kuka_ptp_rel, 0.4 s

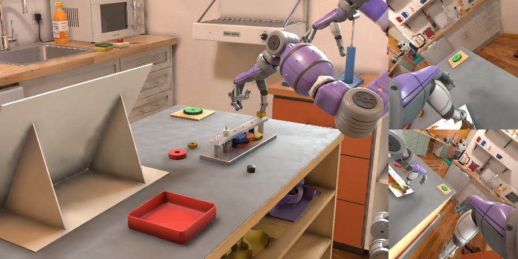R joints 156 17 -80 126 -87 100 -71, 353 38 215, 0 0 -100, 100 0 0, 96, tips 15 -12 123, 21 106 124, 4 106 125, -13 107 122. L joints 80 60 -29 114 66 -84 22, 530 269 81, 0 -1 -100, -96 27 0, 61, tips 20 -6 124, 24 -82 125, 7 -82 125, -10 -40 66. Torso joints 352. Base. Camera 188 1698 489, 32 -90 -31, -94 -34 -1

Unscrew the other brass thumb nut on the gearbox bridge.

R: PTP_REL {A1 0.07, A2 -0.05, A3 0.06, A4 0.06, A5 0.08, A6 0.04, A7 0.12}
L: PTP_REL {A1 -1.29, A2 2.03, A3 1.43, A4 -1.86, A5 1.86, A6 1.64, A7 -2.98}
L: GRIP(53.0)
L: SET_thumb({thumb_x -4.6, thumb_y -3.1, thumb_z -0.4})
